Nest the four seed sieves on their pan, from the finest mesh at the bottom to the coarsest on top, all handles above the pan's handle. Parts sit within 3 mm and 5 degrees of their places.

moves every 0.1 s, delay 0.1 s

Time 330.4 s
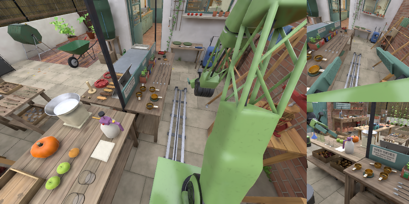C548 R588614420516528595591458498104e574484332

hold
B500500504
B500500515
B500500530
B500500545
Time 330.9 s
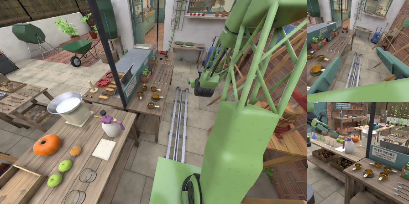C548 R588614420516528595591458498104e575484332

B500500556
B500500565
B500500571
B500500573
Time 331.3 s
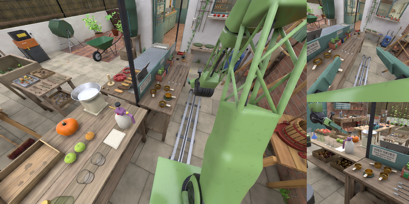C548 R588614420516528595591458497104e576484331

B500500572
B500500568
B500500560
B500500550
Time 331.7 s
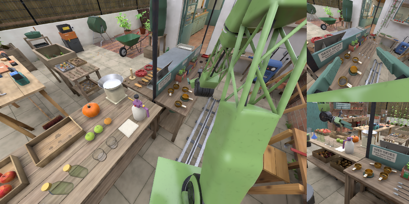C548 R589614420516528595590458497104e576484331

B500500537
B500500522
hold
hold
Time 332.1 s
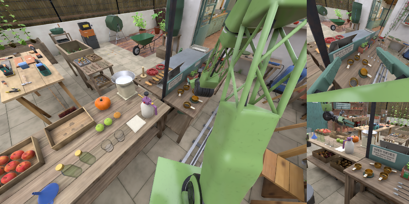C548 R589614420516528595590457497104e574484332

R505505508496501498500 B500500500
R509511518492503495500
R513516527488504494500
R516519532486504494500
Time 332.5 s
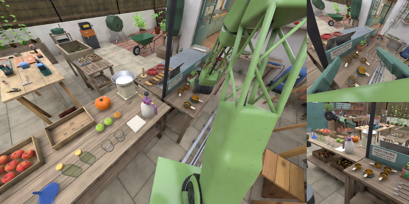C548 R591617425520534592588453498104e574485333

R519522535484503494500
R519524538482503496500
R519524539482502498500
R518523539482501500500
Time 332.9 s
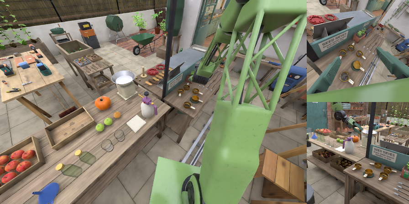C548 R599627441527554580585448507104e574488338

R519524539483500503500
R517523538484498505500
R514519531487497506500
R510515525491497506500
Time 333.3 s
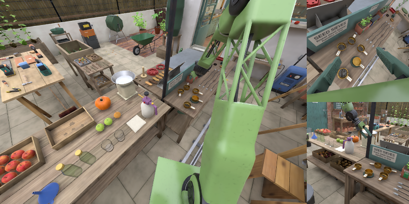C548 R607637457523573565587455520104e579496348

R508512521493497505500
R509514524493496506500
R511518532492494510500
R513520539492492513500
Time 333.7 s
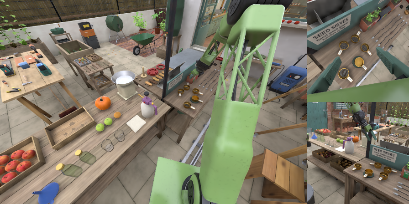C548 R611643468512582556589466530104e585503356

R513520545493489515500
R512520543496488515500
R510516536499489515500
R509512531501490513500
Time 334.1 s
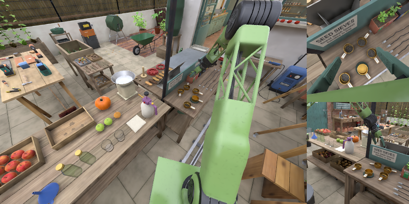C548 R616652485486586548588488546104e597519369

R507510525502491510500
R504507517502494507500
R503503510502496505500
R501501505
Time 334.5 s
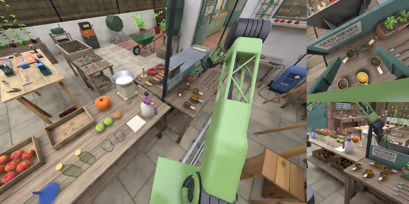C548 R618655494471583547584499555104e606532377

R500502502
hold
hold
R500511504
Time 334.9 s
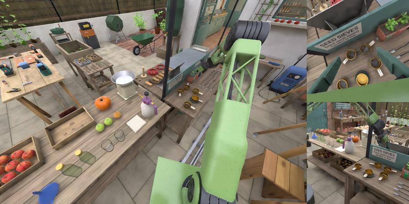C548 R619656495468582548583500556104e608534378

R500523508500501500500
R500536512500502500500
R500542514500503500500
R500548516500503500500
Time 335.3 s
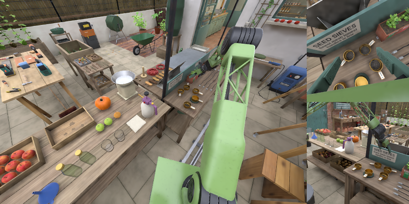C548 R619667499469582548584500554104e608541382

R499552517500503500500
R500552517500503500500
R500551517500503500500
R501548516501503500500
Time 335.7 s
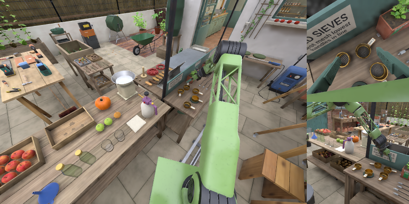C548 R618686505471582549586500551104e609558392

R500542514501503500500
R500531510
R500523508500502500500
R500515505
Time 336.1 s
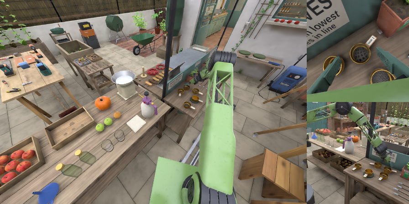C548 R619704511472582550588500548104e610574398

R500508503
hold
hold
hold
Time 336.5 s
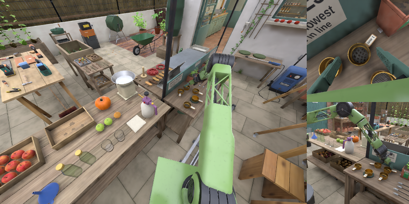C548 R619708513473582551588500547104e610578400

R499509502
R498518504
R498522505
R498519504
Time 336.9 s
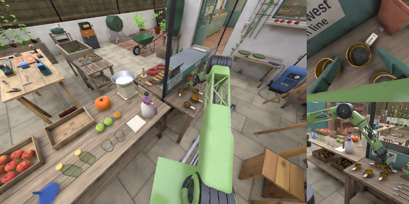C548 R618713513473582550588500547104e610581401

R499517502
R499516502
R499511501501500500500
R499507500
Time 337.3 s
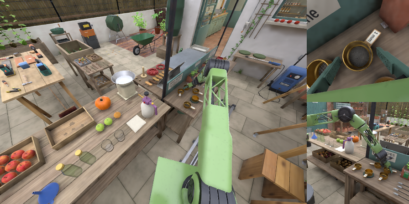C548 R618720515473582551588500547104e610588403

R500504500
hold
hold
R500499500500500500464
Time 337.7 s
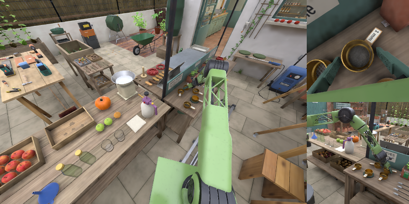C548 R618722515473581551588500547104e610589403

hold
hold
hold
hold
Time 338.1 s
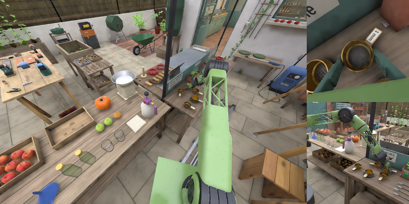C548 R618721515473581551588500547081e610589403

hold
hold
hold
R501490499500503500500
R502480497500508500500
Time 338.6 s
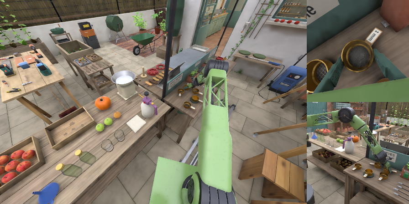C548 R618721515473581551588500547081e610589403

R503474492500516500500
R505477487499522500500
R507480481498527499500
R509481476497529499500
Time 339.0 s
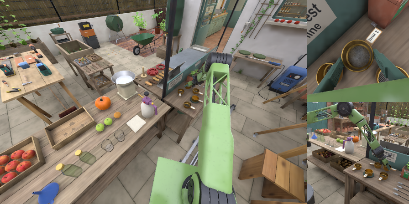C548 R619711511487582556597501522081e606577401

R508485475497527499500
R507489475497525500500
R506493477497522500500
R505493480498519500500
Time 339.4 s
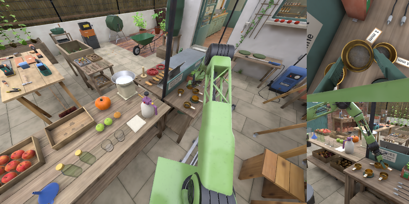C548 R622706502507584554599500487081e600563397

R505495483499516500500
R504496484500515500500
R505495481501518499500
R506493474501524499500
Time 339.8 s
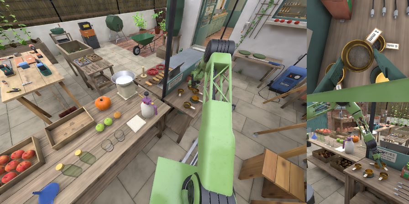C548 R625703494520585549593500463081e596557395

R507492469501528499500
R508492466501530499500
R507494466501530498500
R507495466501529498500
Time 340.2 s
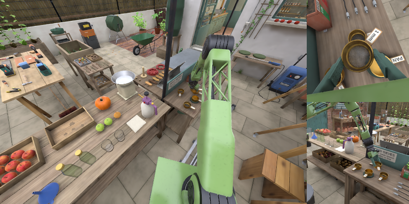C548 R628700480540583538567501426081e590551393

R507495467500527498500
R506496470500524497500
R504500475500521498500
R502503480500516499500
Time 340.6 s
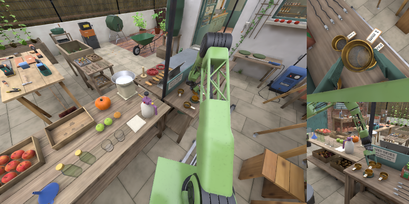C548 R631698467554581521535500406081e586548393

R502505485499510500500
R501505492499505500500
R501504497
hold
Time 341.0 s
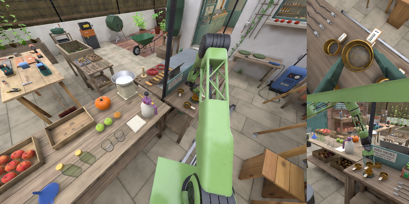C548 R631700461557581513523500403081e585550393

R500500500
hold
hold
R500508500
R500516500
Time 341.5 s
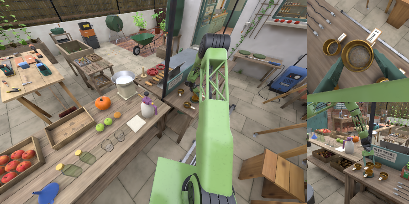C548 R631700461557581513523500403081e585550394

R500521501
R500520501
R500516500
R500512500
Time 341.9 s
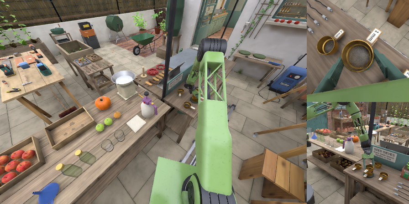C548 R631709462557581513523500403081e586556397

R500509499
R500508500
R500505500
R500503500
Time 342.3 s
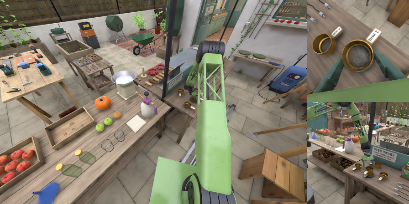C548 R631713461557581513523500403081e586560398

hold
hold
R500501500500500501523
hold
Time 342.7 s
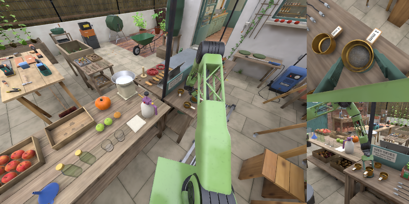C548 R631713461557581513523500403081e586560399

hold
hold
hold
hold
R498489499
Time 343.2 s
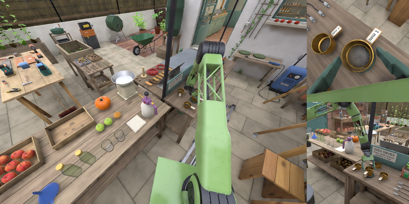C548 R631713461556582513523500403104e586560399

R495477498
R489471495499495505500
R485476492497488510500
R485484489495482512500
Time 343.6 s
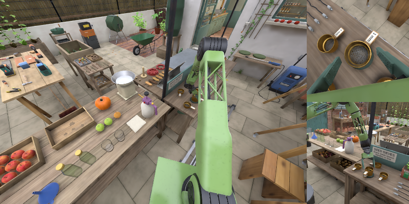C548 R630707461555582513523500403104e585553395

R484493489494479513500
R484501488494478511500
R486503487495477509500
R487505487496476507500
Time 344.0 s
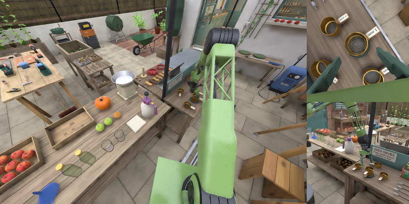C548 R623701457536591519548499413104e589542388

R488505487496476505500
R488505486496477504500
R488505486497477503500
R488505487498476502500
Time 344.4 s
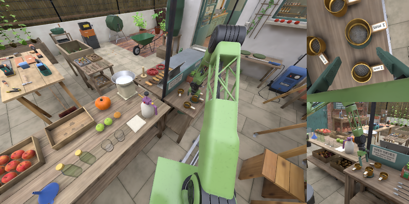C548 R617703451520595523576500435104e593539386

R487506485499475501500
R486506484500473500500
R486506484501473500500
R488505487502477500500
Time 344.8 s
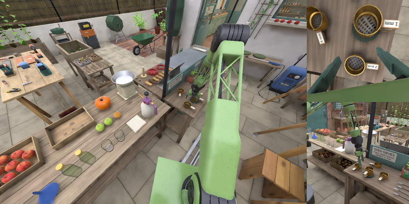C548 R611706444508596527596500471104e595538384

R491505490503482500500
R492504490503485500500
R491504490503484500500
R489504488504480500500
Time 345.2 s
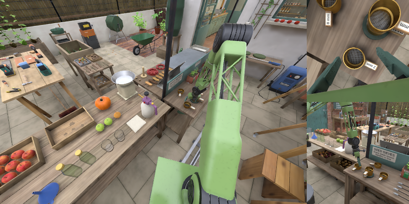C548 R607707440500595531600500500104e597538384

R490504488503481501500
R493503491500488501500
R496502496497496500500
R499501498496499499500
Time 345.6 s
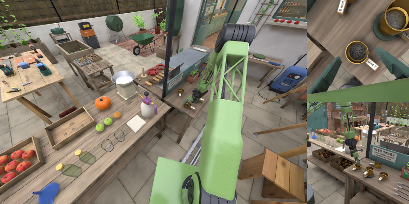C548 R603709435491594533597500524104e600538383

R501500499496500499500
R500500498496499499500
R498501498495499499500
R499501498495499499500
